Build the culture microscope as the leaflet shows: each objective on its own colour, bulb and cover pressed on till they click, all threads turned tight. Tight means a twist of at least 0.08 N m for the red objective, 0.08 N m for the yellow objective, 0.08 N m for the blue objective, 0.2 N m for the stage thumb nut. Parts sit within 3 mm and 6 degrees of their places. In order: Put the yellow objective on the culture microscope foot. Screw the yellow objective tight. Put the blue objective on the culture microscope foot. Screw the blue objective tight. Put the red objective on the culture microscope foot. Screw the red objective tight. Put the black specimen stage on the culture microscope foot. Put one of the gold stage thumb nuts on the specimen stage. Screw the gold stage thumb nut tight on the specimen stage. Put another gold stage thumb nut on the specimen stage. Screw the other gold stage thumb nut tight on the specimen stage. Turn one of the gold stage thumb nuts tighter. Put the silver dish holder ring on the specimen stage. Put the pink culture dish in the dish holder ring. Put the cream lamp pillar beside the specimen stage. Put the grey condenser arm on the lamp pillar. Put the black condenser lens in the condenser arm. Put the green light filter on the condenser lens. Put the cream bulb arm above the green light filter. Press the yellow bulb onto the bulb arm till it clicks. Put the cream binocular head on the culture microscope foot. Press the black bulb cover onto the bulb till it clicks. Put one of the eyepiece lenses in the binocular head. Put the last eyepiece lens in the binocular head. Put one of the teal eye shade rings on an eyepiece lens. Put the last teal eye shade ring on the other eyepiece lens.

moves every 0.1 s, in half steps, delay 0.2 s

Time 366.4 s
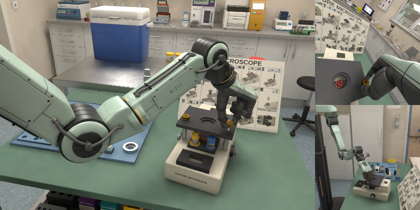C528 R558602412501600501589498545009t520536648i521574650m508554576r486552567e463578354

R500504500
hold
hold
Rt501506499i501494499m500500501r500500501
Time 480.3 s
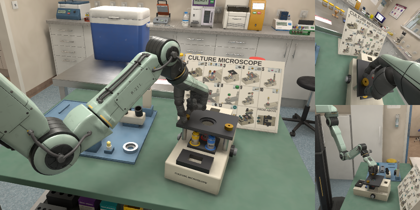C528 R526605425500600500580500560012t509534648i531578650m508553585r486550576e446587354

Rt506499500i494502500m500499505r500499503
Ri491503500r500499504
Rt506504500i494500500
Rt502506500i499496500
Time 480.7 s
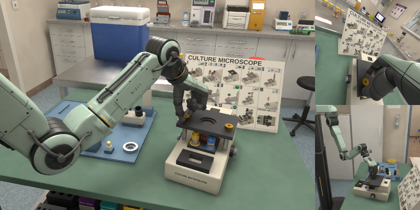C528 R526605425500600500580500560014t516533649i524580650m508552588r486549578e446587355

Ri500495500
Rt500499500i500495500
Rt500503499i500497499
Rt501509498i501492498m500500497r500500498
Rt502515496i502487496m500499496r500500496
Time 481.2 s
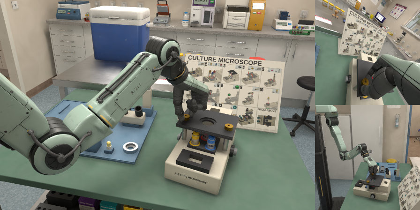C528 R526605425500600500580500560010t519535649i521577650m508552590r486549580e446587355

Rt502516496i502486496m500500496
Rt502516496i503485496m500500496r500500497
Rm500500496r500500497
Rm500500496r500500497
Ri502485495m500500496r500501497
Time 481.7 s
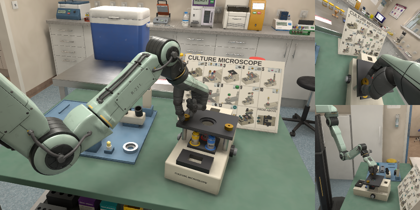C528 R526605425500600500580500560007t519538649i521576650m508552585r486549575e446587354

Rm500500496r500501497
hold
Rm500501497r500501497
hold
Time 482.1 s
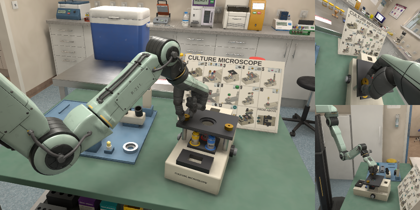C528 R526605425500600500580500560007t519538649i521576650m508552579r486550571e446587354

hold
Rm500501499r500501498
hold
hold
hold
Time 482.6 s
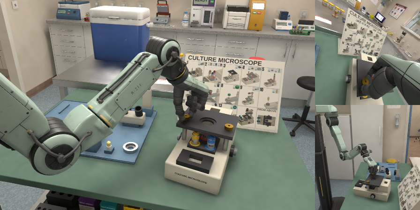C528 R526605425500600500580500560008t519538649i521576650m508554576r486551568e446587354

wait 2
Rt501510497i501491497m500500501r500500501
Rt500497500i500503500m500500503r500499502
Rt499495500i502504500r500499503
Rt493497500i507502500m500500503r500499503
Rt487502500i512498500m500500503
Rt485508500i514493500r500500502
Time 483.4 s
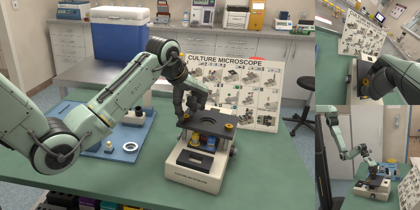C528 R525605425500600500580500560013t518534649i522579650m508554579r486550569e446587355

Rt490509500i510492500m500500502r500500502
R500500500t499510500i502491499
Rt508513499i495487497m500500501
Rt512515498i492485495m500500501r500500501
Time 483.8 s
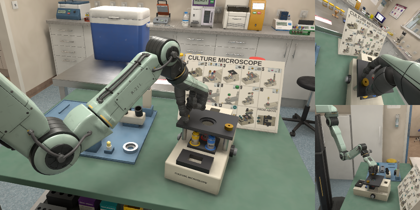C528 R526605425500600500580500560003t502541649i538572650m508554582r486550572e446587355

Rt513508499i493489496
Rt514508499m500500501
Ri494489496
Rt515509497i493489495r500500501
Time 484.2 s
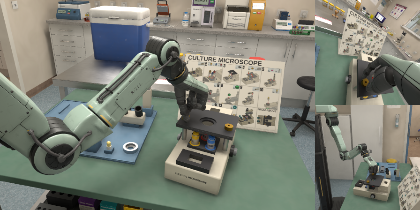C528 R525605426500600500580500560000t505545649i534570650m508554583r486550573e446587355

Rt516510497i493488495
Rt516510496i494487495m500500501
Rt516511496i495487495
Ri496486495
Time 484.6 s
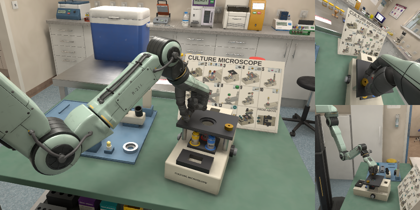C528 R526605425500600500580500560000t508544648i528572650m508554583r486550574e446587354

Rt517512496
Rt510493501i497504500
Rt508490502i498508501
Rt507490502i499508501
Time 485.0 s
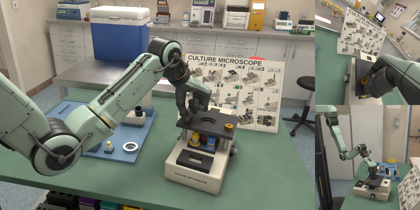C528 R527605424500600500580500559000t513544647i522572650m508554584r486550574e446587354

Rt499496501i503504500
Rt489501500i510499500
Rt484506500i515494500
R503500496t485509500i514492500
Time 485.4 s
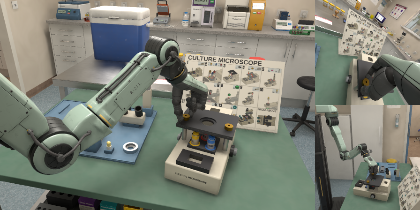C528 R525605426500600500580500560014t518533649i523580650m508554584r486550574e446587355

Rt494509500i506491499
Rt505512499i498489498
Rt512515498i492485496
R500500500t514509499i493487496
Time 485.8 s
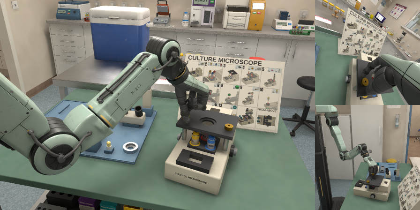C528 R526605425500600500580500560001t502543649i538571650m508554584r486550574e446587354

R498500501i494488496
Rt514508498i494488495
Ri493488495
Rt515509497i492488494
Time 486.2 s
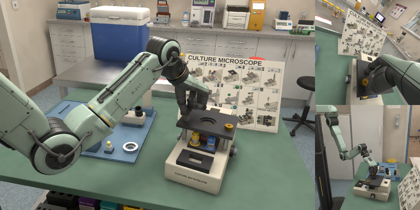C528 R526605426500600500580500560000t506545649i535570651m508554584r486550574e446587355

Rt515510496i493488494
R496498500t516510496i494487494
Rt517511496i496487495
hold
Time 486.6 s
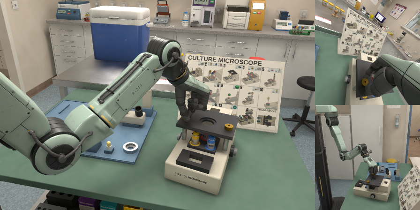C528 R526605425500600500580500560000t508544647i527573650m508554584r486550574e446587354

Rt510493502i497503501
Rt508490502i498506501
Rt508489502i499508501
Rt502495500i501505500
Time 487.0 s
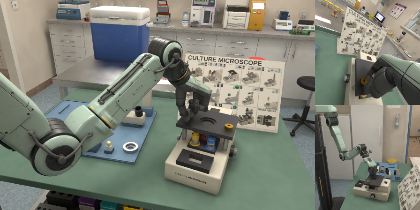C528 R527605424500600500580500560004t514541648i521574650m508554584r486550574e446587354

Rt493499500i508501500
Rt485504500i513496500
R503500496t484508500i515492500
Rt490510500i509491500
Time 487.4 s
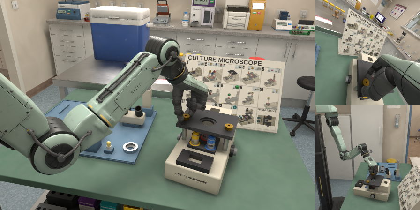C528 R525605426500600500580500560014t515533649i526580650m508554584r486550574e446587355

Rt501511499i501490498
Rt510514499i494487496
R500500500t513514498i492485495
Rt513508499i493488496
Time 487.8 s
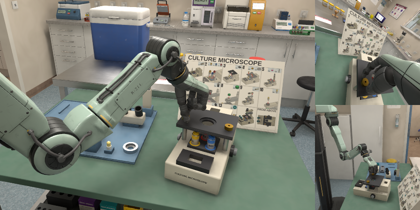C528 R526605425500600500580500560000t505545649i537570650m508554584r486550574e446587355

R497498499i494489496
Rt514508498i494488495
Ri493488495
Rt515509497i493488495
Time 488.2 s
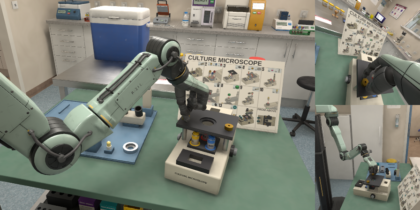C528 R526605425500600500580500560000t506545649i534571651m508554584r486550574e446587355

Rt515510496i494487494
Rt516510496i495487494
R494498501i496486495
Rt516511497
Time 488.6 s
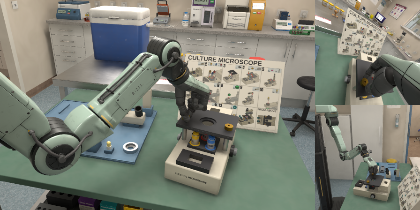C528 R526605425500600500580500560000t509544647i527573650m508554584r486550574e446587354

Rt508492502i498504501
Rt506488502i499508501
Rt505489502i501508501
Rt498496500i506503500
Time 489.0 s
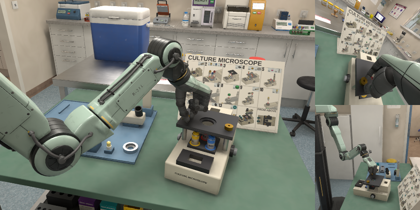C528 R527605424500600500580500560004t514541648i521574650m508554584r486550574e446587354

Rt489502500i511498500
R504500498t485507500i513493500
R504500498t488509500i511492500
Rt497510500i504491499
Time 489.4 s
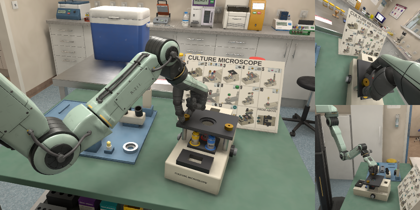C528 R525605426500600500580500560012t510535649i530578650m508554584r486550574e446587355

Rt507512499i496488497
Rt513515498i492485495
Rt514508499i493488496
R497498499i494489496
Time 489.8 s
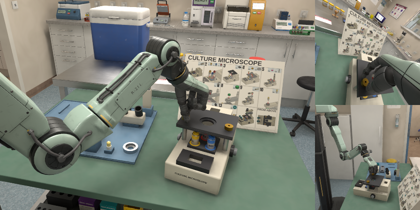C528 R526605426500600500580500560000t505546649i536569650m508554584r486550574e446587355

hold
Rt513508499i495488496
Rt513508498i494488495
Rt513509498
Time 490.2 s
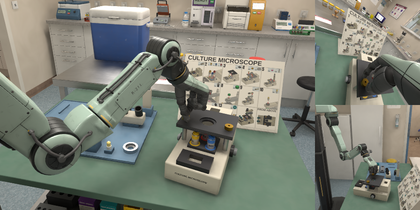C528 R526605425500600500580500560000t507545649i534571651m508554584r486550574e446587354

Rt514509498i495488495
Rt514509498i496488495
Ri496488495
Rt503495501i499501500
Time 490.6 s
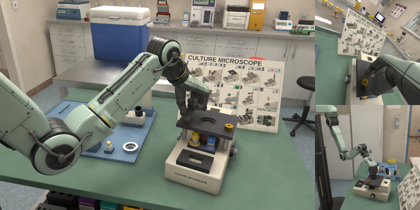C528 R526605425500600500580500560000t508545648i530572650m508554584r486550574e446587354

Rt502492501i502504500
Rt501492501i503505500
Rt499496500i503502499
Rt495501500i504499500
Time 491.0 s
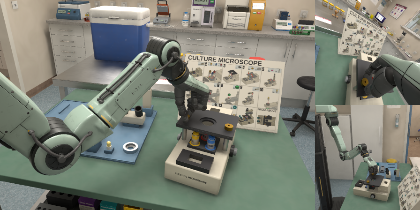C528 R526605425500600500580500560007t509539649i530576650m508554584r486550574e446587354

Rt494504500i506496500
R502500499t494505500i506495500
Rt498506500i503494500
Rt505509500i497491499
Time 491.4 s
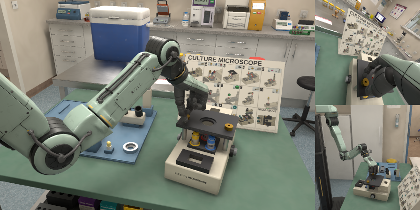C528 R525605426500600500580500560006t503539649i536574650m508554584r486550574e446587355

R500500500t511513499i492486496
Rt513514498i492485495
R500500500t513508499i494489496
hold
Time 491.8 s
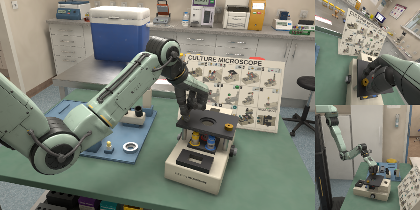C528 R526605426500600500580500560000t505546649i535569650m508554584r486550574e446587355

hold
Rt513508499i495489496
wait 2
R497500499t513509499
Ri496488495
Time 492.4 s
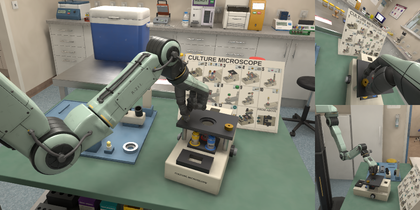C528 R526605426500600500580500560000t506545649i533571651m508554584r486550574e446587355

hold
Rt507509498i497489496
Rt501500499i501497498
Rt496495500i503503499
Rt498493501i501504500
Rt503492501i496505501
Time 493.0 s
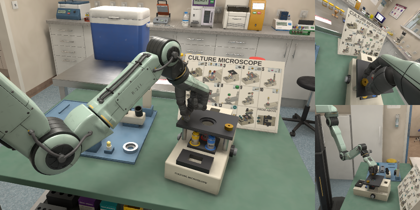C528 R526605425500600500580500560000t507545648i533572650m508554584r486550574e446587354

Rt510493500i491506500
Rt513495500i489505500
Rt499500500i501500500
Rt501499500i498500500m500499503r500499502
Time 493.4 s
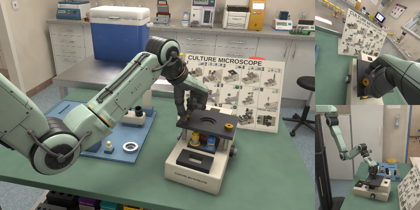C528 R525605425500600500580500560011t509536649i530578650m508554584r486550574e446587355

Rt505498500i496500500m500499505r500498505
Rr500499505
Ri496501500
R498498501t501498500i498502500r500500501
